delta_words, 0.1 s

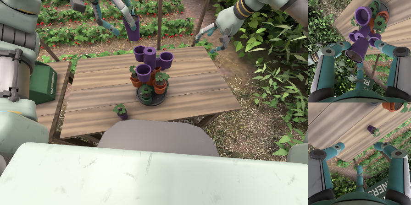R 240 311 496, -28 89 35, -55 -45 71, 82, tips 0 -49 147, 42 24 147, -42 24 147. L -86 191 404, 50 86 6, -86 50 -12, 62, tips 0 49 146, 30 -15 149, -31 -15 148. Base. Camera 613, 0 87 50, 100 0 0

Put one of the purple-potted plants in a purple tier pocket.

R right 0 tipaway 0 open 1t500500500i500500500m500500500 L down 31 away 50 cw 5 close 15t500500500i492502499m508501498 B500500500
